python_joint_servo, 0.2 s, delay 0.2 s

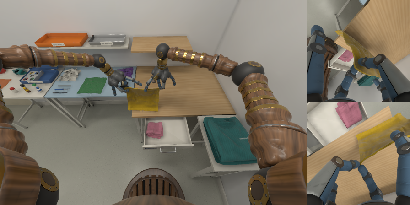R joints 26 84 -91 89 83 -87 46, 736 -50 1047, 2 1 -100, 96 29 2, 0, tips 0 -10 174, 115 0 177, 2 9 173, -116 0 177. L joints 47 102 -118 93 -52 45 26, 731 204 1024, 3 -45 -89, 100 3 2, 0, tips 0 10 174, 124 0 174, 0 -8 173, -116 0 177. Torso joints 422. Base. Head 0 52. Camera 115 1 1659, 61 0 -79, 0 -100 0
right.servo_j([0.457, 1.460, -1.594, 1.547, 1.442, -1.527, 0.802])
right.gripper.move(0.000)
right.move_thumb(0.000, -0.010, 0.174)
right.move_index(0.115, 0.000, 0.177)
right.move_middle(0.002, 0.009, 0.173)
right.move_ring(-0.116, 0.000, 0.177)
left.servo_j([0.815, 1.775, -2.068, 1.630, -0.908, 0.781, 0.451])
left.gripper.move(0.000)
left.move_thumb(0.000, 0.010, 0.174)
left.move_index(0.124, 0.000, 0.174)
left.move_middle(0.000, -0.008, 0.173)
left.move_ring(-0.116, 0.000, 0.177)
torso.move(0.422)
base.move(0.000, 0.000, 0.000)
head.move(-0.001, 0.909)

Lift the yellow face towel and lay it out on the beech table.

right.servo_j([0.486, 1.488, -1.564, 1.644, 1.483, -1.584, 0.867])
right.move_thumb(0.000, 0.008, 0.162)
right.move_index(0.116, 0.000, 0.177)
right.move_middle(0.000, -0.017, 0.152)
right.move_ring(-0.115, 0.000, 0.177)
left.servo_j([0.871, 1.836, -2.041, 1.735, -0.886, 0.783, 0.486])
left.move_thumb(0.000, -0.008, 0.162)
left.move_index(0.129, 0.000, 0.171)
left.move_middle(0.000, 0.018, 0.153)
head.move(0.000, 0.909)
